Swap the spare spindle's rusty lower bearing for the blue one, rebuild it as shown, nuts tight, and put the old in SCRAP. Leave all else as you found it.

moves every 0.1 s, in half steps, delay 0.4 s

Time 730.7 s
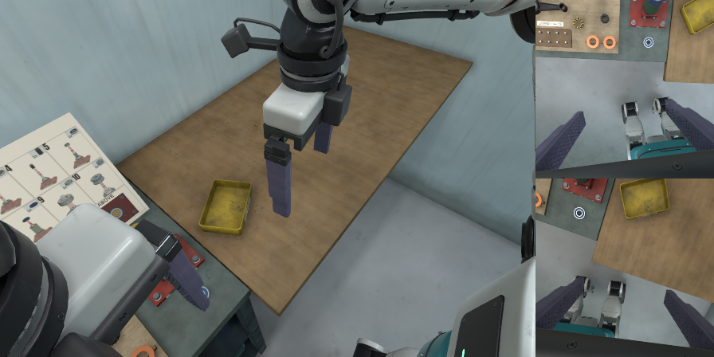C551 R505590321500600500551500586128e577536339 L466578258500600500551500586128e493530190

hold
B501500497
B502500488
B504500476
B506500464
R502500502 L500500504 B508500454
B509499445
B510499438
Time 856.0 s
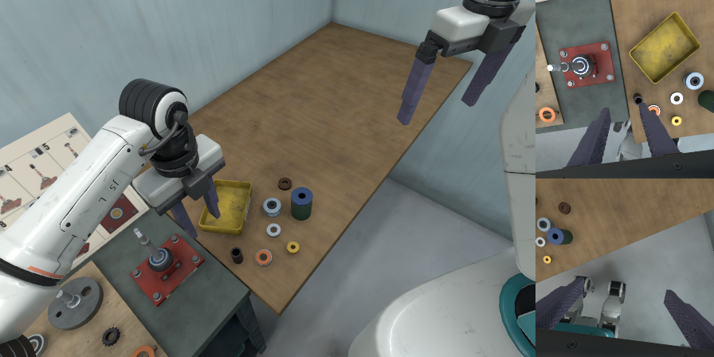C551 R569590358500600500595500531128e635536323 L461624321499600499567501574046e430569254

L506558499
L502534500e498506500
L500514500
hold
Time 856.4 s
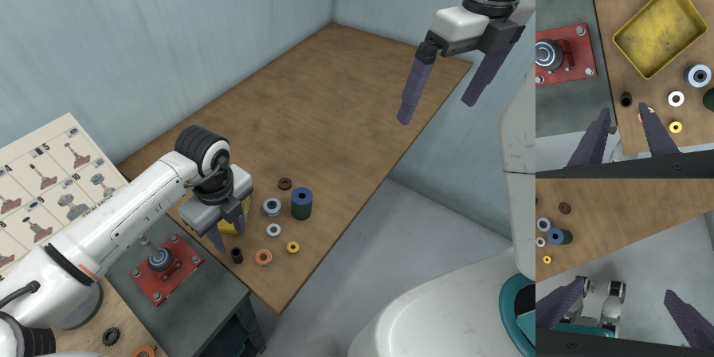C551 R569590358500600500595500531128e635536323 L469644322499600499567501574046e429574259

hold
L500516500
L500532500
L500544500
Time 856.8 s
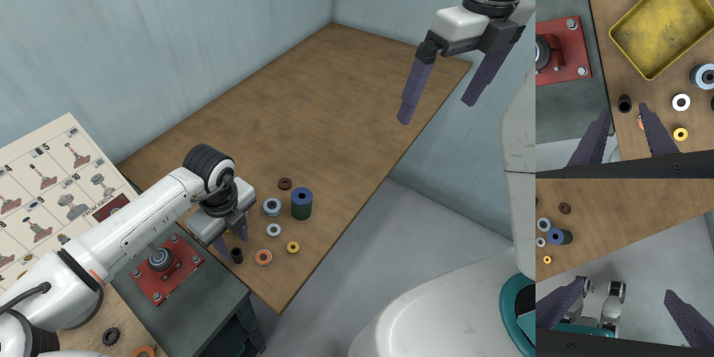C551 R569590358500600500595500531128e635536323 L470650322500600500567500574046e429576259

L498550500
L500542500
L502528500
L500514500
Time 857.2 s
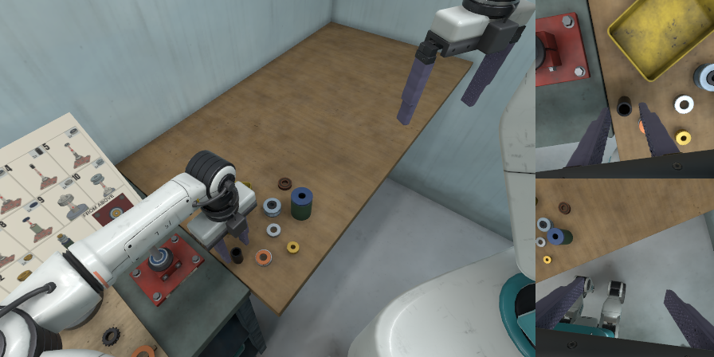C551 R569590358500600500595500531128e635536323 L470655322500600500567500574046e429578260

hold
hold
L500500500500500500460
L500500500500500500460
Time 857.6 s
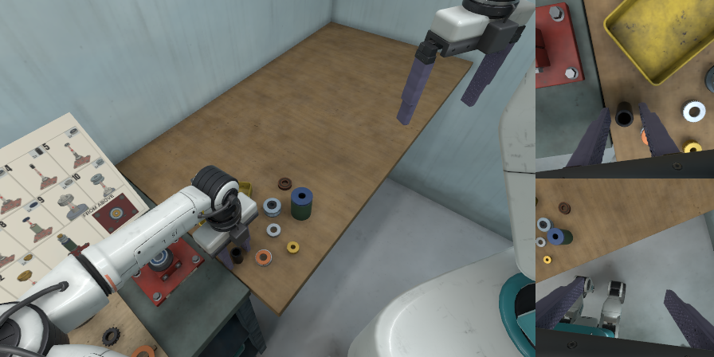C551 R569590358500600500595500531128e635536323 L470663322500600500567500574046e428581261

L500500500500500500460
hold
L500498500500500500473
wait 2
L500500500
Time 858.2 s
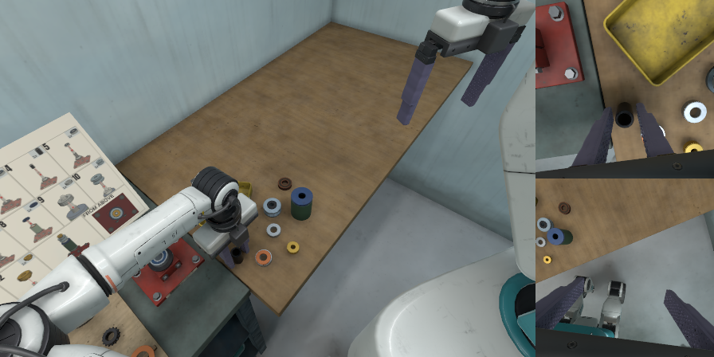C551 R569590358500600500595500531128e635536323 L470663322500600500567500574025e428581261

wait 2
L500482500
L500462500
L498436500e503474490
L496416500e505468487
L490404499e504470485
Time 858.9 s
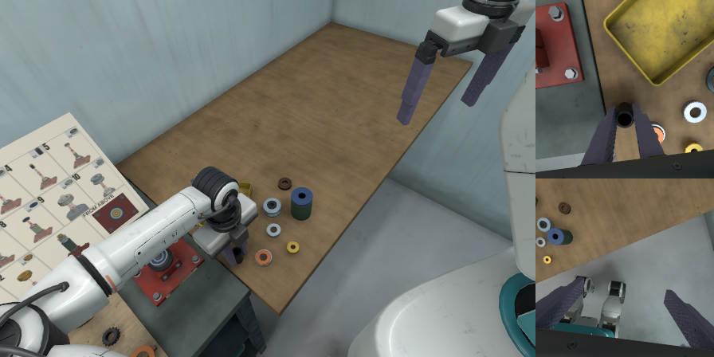C551 R569590358500600500595500531128e635536323 L470662322500600500567500574025e428581261

L482400498e504472483
L472400497e504474481
L463404496e504478483
L451412495e502482482
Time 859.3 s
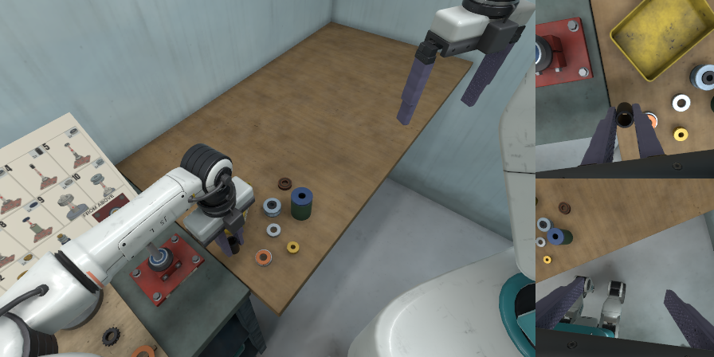C551 R569590358500600500595500531128e635536323 L469647322500600500567500574025e429576259

L439420495e502486482
L425430494e500492482
L417442493e498496484
L417462491e498498486
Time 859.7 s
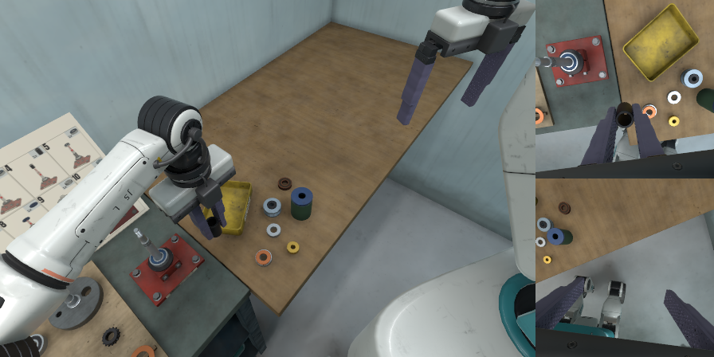C551 R569590358500600500595500531128e635536323 L462625321500600500567500574025e429571255

L423478492
L429494496
L437506497
L455516495
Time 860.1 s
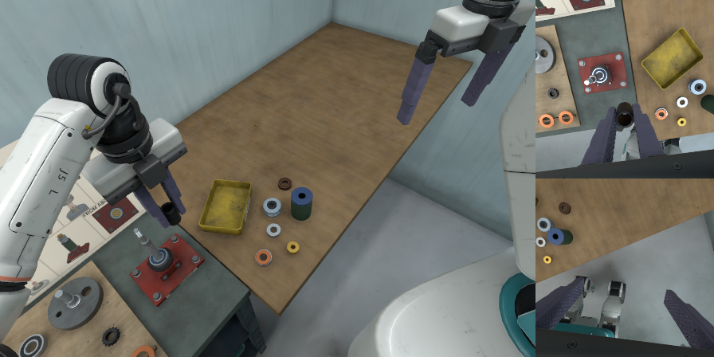C551 R569590358500600500595500531128e635536323 L445611319501600500567499574025e429569251

L472520497
L488514499
hold
hold
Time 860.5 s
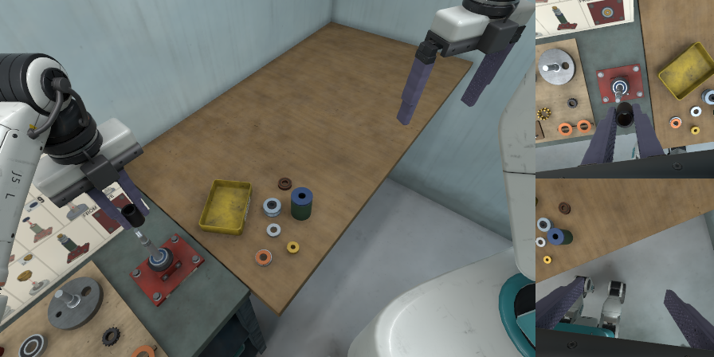C551 R569590358500600500595500531128e635536323 L430610318500600500567500574025e429571248

hold
L500514500
L500530500
L500540500
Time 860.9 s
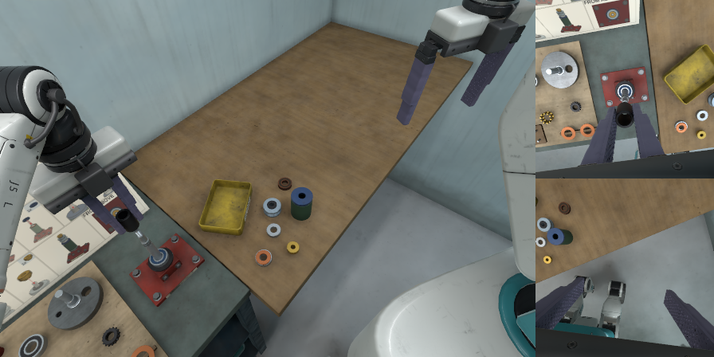C551 R569590358500600500595500531128e635536323 L428612317500600500567500574025e428572247

L500544500
L500546500
L500546500
L500546500
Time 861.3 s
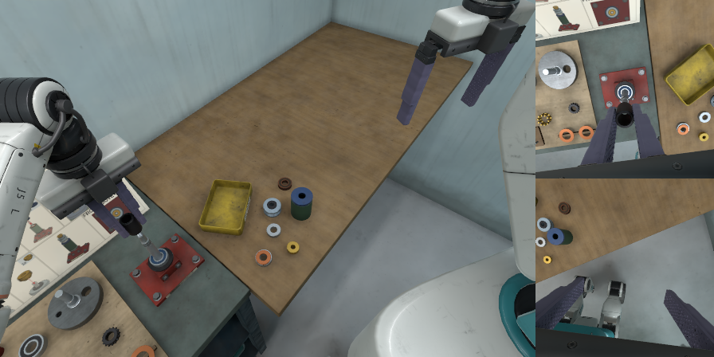C551 R569590358500600500595500531128e635536323 L428617317500600500567500574025e427574247

L500546500
L500552500e497512490
L500558500e497512490
L500556500
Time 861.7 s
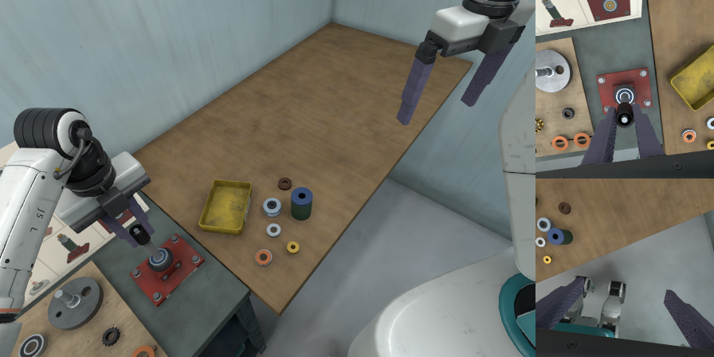C551 R569590358500600500595500531128e635536323 L428627317500600500567500574025e426578245

L500550500
L500534500
L500520500
L500510500
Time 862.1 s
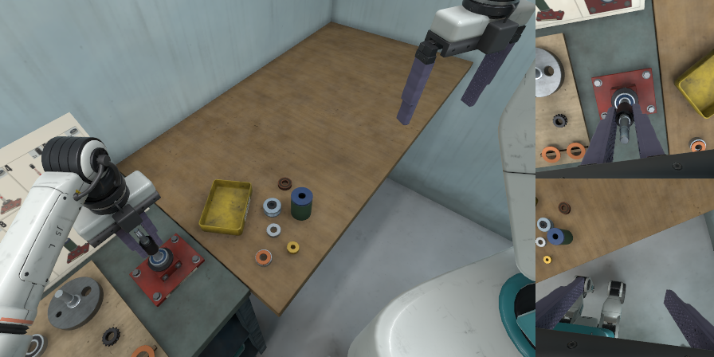C551 R569590358500600500595500531128e635536323 L428640317500600500567500574025e425581243

hold
hold
L500502500500500500519
hold
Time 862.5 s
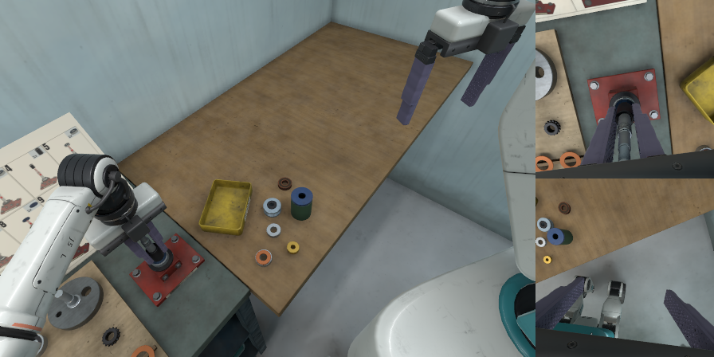C551 R569590358500600500595500531128e635536323 L428646317500600500567500574025e425584243

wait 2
L500498500
L500482500
L500462500
L500436500
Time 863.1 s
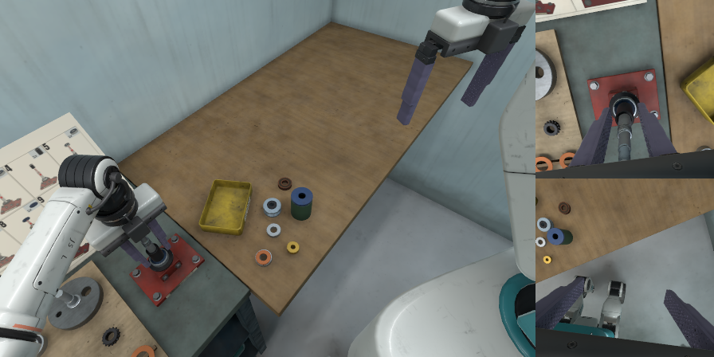C551 R569590358500600500595500531128e635536323 L428647317500600500567500574044e425584242

L500414500
L500408500e507468513
L500414500e510462515
L500428500
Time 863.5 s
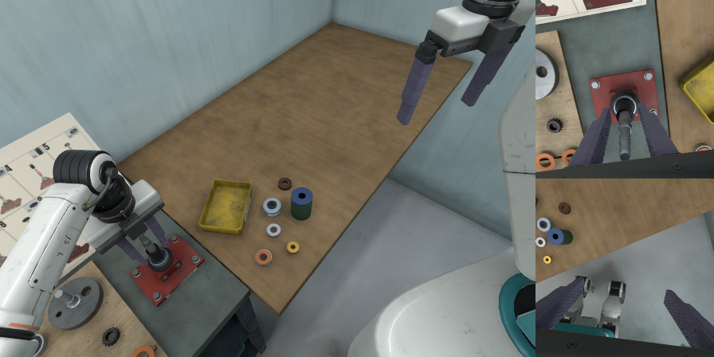C551 R569590358500600500595500531128e635536323 L428641317500600500567500574044e425582243

L504442502
L518458502
L534468500500500500516
L551480503
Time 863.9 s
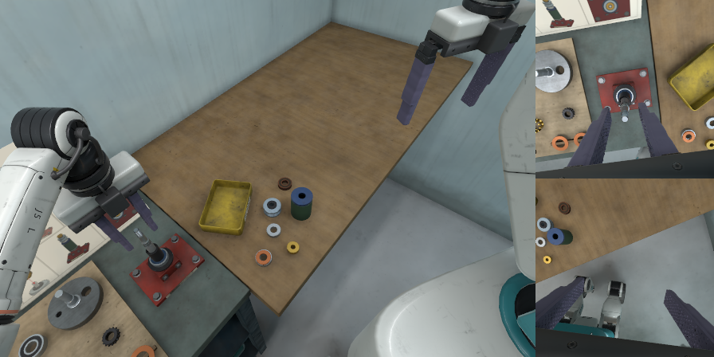C551 R569590358500600500595500531128e635536323 L428623317500600500567500574044e427577245

L563490503
L577500504
L589508506e510480517
L595518506
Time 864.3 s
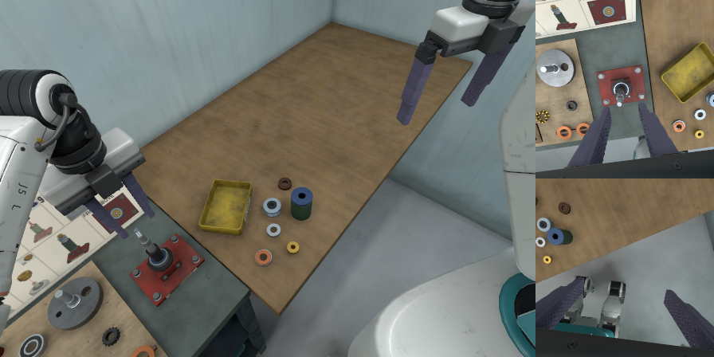C551 R569590358500600500595500531128e635536323 L432613318500600500567500574044e428572247

L599528505
L597544506
L591554506
L581568505e510496533
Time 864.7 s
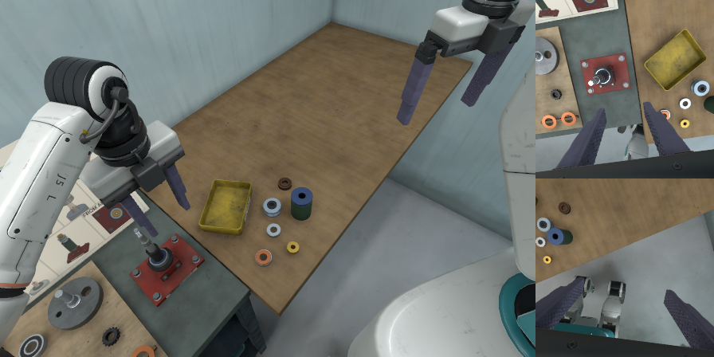C551 R569590358500600500595500531128e635536323 L451613319499600500567500574060e430568251

L571578504e510500533
L557588504e506512534
L545596503e502522534
L530596503500500498500e499526530
